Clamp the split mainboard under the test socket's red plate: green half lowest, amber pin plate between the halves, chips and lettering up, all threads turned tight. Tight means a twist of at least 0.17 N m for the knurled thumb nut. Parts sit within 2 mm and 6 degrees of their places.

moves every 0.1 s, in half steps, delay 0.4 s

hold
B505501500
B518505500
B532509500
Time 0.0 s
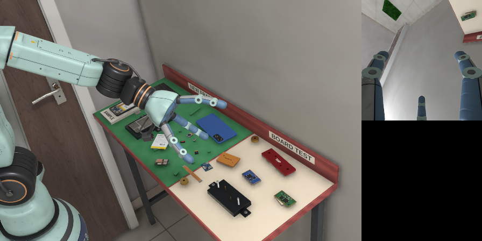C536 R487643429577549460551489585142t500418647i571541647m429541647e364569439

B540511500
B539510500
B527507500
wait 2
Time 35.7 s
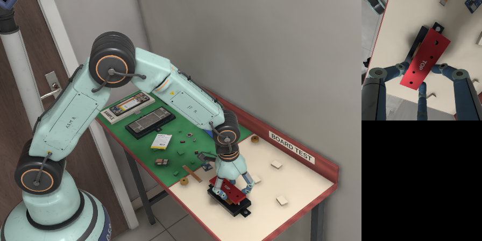C536 R500726459500600506583497555049t500463646i524517645m474517645e442598450

R500510500
R500508500
R500506500
hold
hold
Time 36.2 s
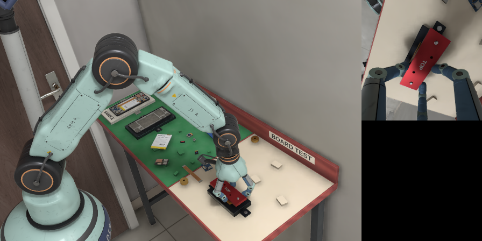C536 R500728459500600506583497555049t500463646i524517645m474517645e444600451

hold
Rt500504499i499498499m502498499
R500500500t500499500i499500500m501500500
Rt500498500i502501500m498501500
Rt500496500i504502500m496502500
Rt500493500i512505501m489505501
Ri512504501m490504501
Rt500498500
Rt500501500m496501500
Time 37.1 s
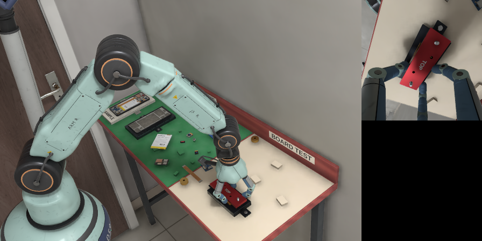C536 R500729459500600506583497555052t500460647i525518645m474518646e444600451

R500496500i502500500m498500500
R500488500
R500476500t500512500i490494500m510494500
R500462500501498498500i490494500m510494500
R503462508501492498500t500512500i490494500m510494500
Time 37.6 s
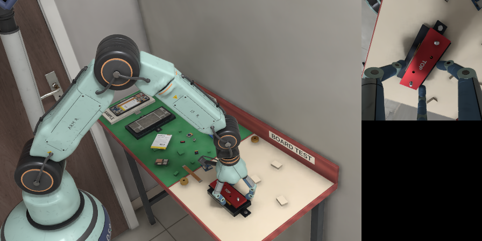C536 R500729459500600506583497555071t500456647i537522646m463522646e444600451

R506472519501482498500t500502500i498499500m501499500
R513486537501466494500t500505498i494496498m506496498
R523494558501448489500t500505500i496497500m504497500
R529498577500432487500t500504500
R531502591500418487500t500499501i501500501m499500501
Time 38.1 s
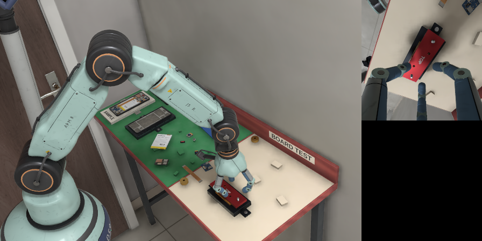C536 R500721460501600506581496559048t500469647i528516646m473516646e440596451

R535502597499410484500t500503499i495497499m505497499
R538500601496408480500t500501500i499500500m501500500
R538500601494408479500t500504499i495498499m505498499
R537500603493408479500t500499501i501501501m499501501
R536502600493410479500
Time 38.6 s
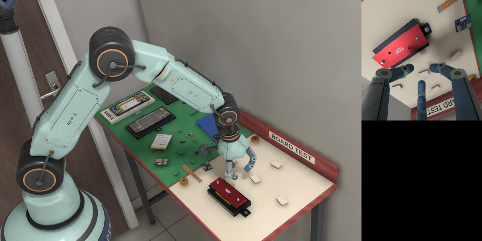C536 R507720480507599509531490594040t500472646i524514646m476514646e442599460

R535506597491410478500t500499501
R534514590490418480500
R529526577491432482500
R520530559492448485500
R513524537496466489500
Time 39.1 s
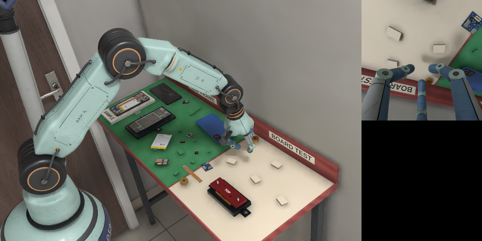C536 R517720507517598513447498585036t500473647i522513647m478513647e445607472

R506514519499482493500
R502506505499494497500
hold
hold
hold
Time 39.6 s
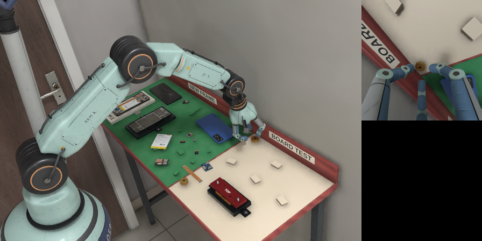C536 R523727524522596516413512547037t500474647i523513647m477513647e448615480

R503506499
R503512499
R504520500
R505522503
R505522503
R504518502
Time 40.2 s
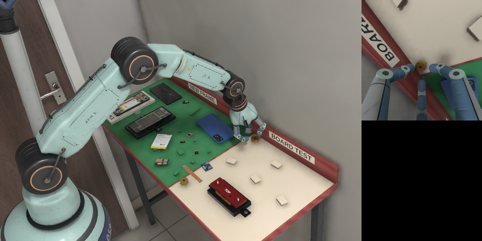C536 R524728524523596516412513546037t500474647i523513647m477513647e448617480

R504514502
R504510502
R502506501
hold
Rt500506500i496498500m505497500
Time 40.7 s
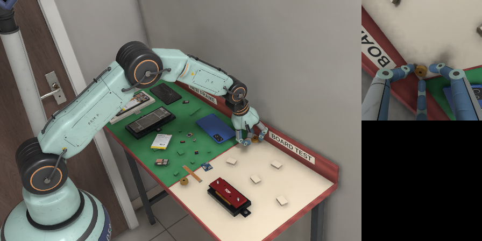C536 R525733525523596516412513546037t500474647i523513647m477513647e450621481

hold
Rt500506500i496498501m505497500
Rt500506499i496498500m505497499
Rt500501499i496497500m501499499
Ri495497500
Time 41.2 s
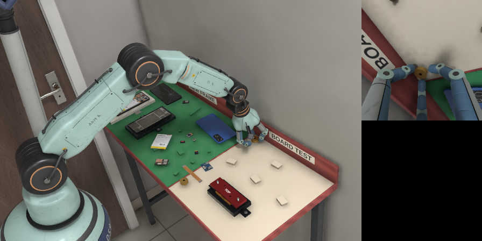C536 R525734525523596516412513546029t500478647i520512646m480512647e451621481

Ri496497500
Ri495497500
Rt500504499i497498498m504497498
Rt500507497i493496495m509495496
Rt500508497i492496495m511494495
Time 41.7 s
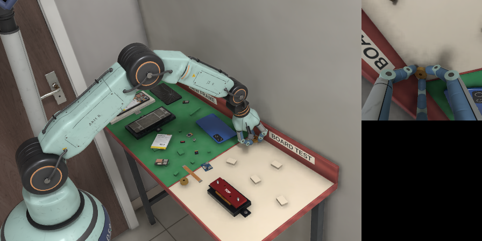C536 R525734525523596516412513546024t500478647i514508647m481511647e451621481

Rm510494496
hold
hold
R500494500i492496496
R500482500t500507497m510493495
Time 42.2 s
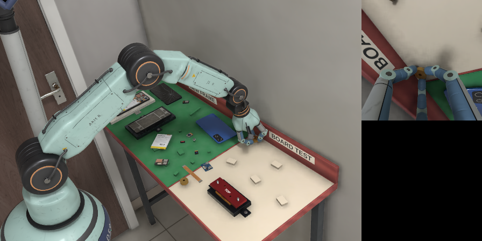C536 R525734525523596516412513546021t500480646i513507646m482511646e451621481

R498466495t500505498i494497497m507495497
R496452489500502500500
R490448471500506500500
R482456451500508500500t500505498i494497497m508495496
R475470428500512500500t500506497i493496496m509494495
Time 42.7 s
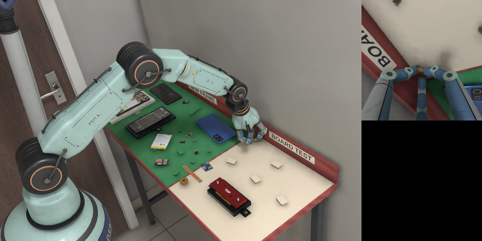C536 R525730525523596516412513546017t500482645i511507645m484510646e450619480

R470484412499516502500t500507497i492495495m510493494
R466494401499516502500
R463498397500516500500
R463500397500518500500i492496496
R462500395499518502500
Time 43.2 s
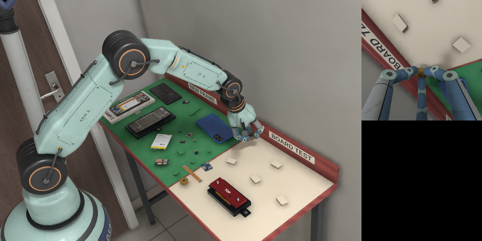C536 R520720509524596514417513555017t500482645i511506645m484510646e444605472

R463500397499518502500
R462498395500518500500
R462500395500518500500
R464500400498516499500
R469500413497514501500
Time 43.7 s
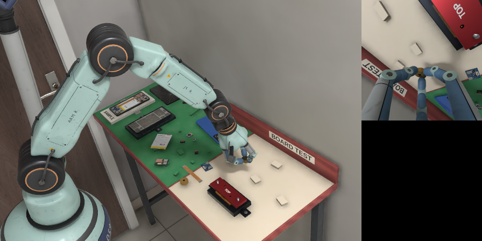C536 R510720480526596510427513568017t500482645i511506645m484509646e438595459

R475500428499512502500
R483506449500508500500
R490508471498506499500
R495506487
Ri493496497
